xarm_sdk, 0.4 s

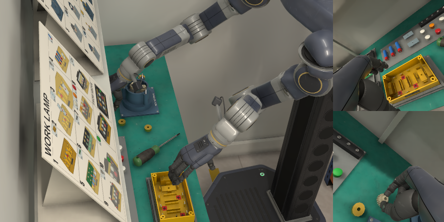R 581 -165 826, -1 0 -100, 99 -11 -1, 2, tips 15 34 124, 16 59 125, 7 44 67, -10 42 59, -22 41 54. L 426 247 939, 0 0 -100, -100 0 0, 96, tips 15 12 123, 21 -106 124, 4 -106 125, -13 -107 122, -28 -104 102. Base. Camera 794 1168 2146, -21 -68 -70, -96 27 3
right.set_servo_cartesian([581.5, -165.1, 825.7, -179.6, 0.3, 83.5])
right.set_gripper_position(20)
right.move_thumb(15.3, 34.4, 123.9)
right.move_index(16.0, 59.0, 125.0)
right.move_middle(6.7, 44.3, 66.5)
right.move_ring(-9.6, 41.8, 59.1)
right.move_little(-21.7, 40.6, 53.6)
left.set_servo_cartesian([425.9, 247.3, 939.0, 180.0, -0.1, -90.0])
left.set_gripper_position(850)
left.move_thumb(15.1, 12.0, 123.1)
left.move_index(21.1, -105.7, 124.2)
left.move_middle(4.0, -106.2, 125.3)
left.move_ring(-12.5, -106.9, 121.5)
left.move_little(-28.1, -104.4, 102.2)
base.move(0.0, 0.0, 0.0)

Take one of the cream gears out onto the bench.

right.set_servo_cartesian([582.2, -164.8, 819.1, -179.9, 0.1, 83.9])
right.set_gripper_position(0)
right.move_thumb(15.3, 37.0, 122.9)
right.move_index(16.1, 55.6, 124.1)
right.move_middle(6.8, 44.6, 66.8)
right.move_ring(-10.2, 42.3, 58.4)
right.move_little(-20.8, 40.6, 53.9)
left.set_servo_cartesian([425.6, 247.1, 939.1, 180.0, -0.1, -90.0])
base.move(0.1, 0.0, 0.0)
